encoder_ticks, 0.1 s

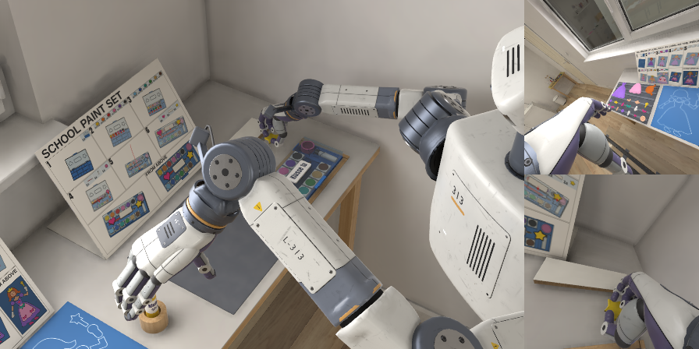R joints -50 38 52 90 38 -48 51, 179 -752 31, 17 4 -99, 21 -98 0, 8, tips 18 30 107, 18 62 108, 6 44 67, -10 42 59, -22 40 54. L joints 109 9 -73 70 69 -97 57, 625 -10 519, 0 0 -100, -100 0 0, 96, tips 15 12 123, 21 -106 124, 4 -106 125, -13 -107 122, -28 -104 102. Torso joints 660. Base. Camera 723 608 1310, -26 -67 -69, -93 37 -1
1483,2475,2645,3067,2478,1505,2627,8,18,30,107,18,62,108,6,44,67,-10,42,59,-22,40,54,3292,2155,1219,2847,2830,947,2696,96,15,12,123,21,-106,124,4,-106,125,-13,-107,122,-28,-104,102,660,0,0,2048

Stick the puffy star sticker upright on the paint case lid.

1457,2423,2689,3087,2596,1540,2418,5,17,32,105,19,57,106,6,43,68,-10,42,60,-22,40,53,3291,2155,1218,2847,2829,947,2696,96,15,12,123,21,-106,124,4,-106,125,-13,-107,122,-28,-104,102,661,0,0,2048
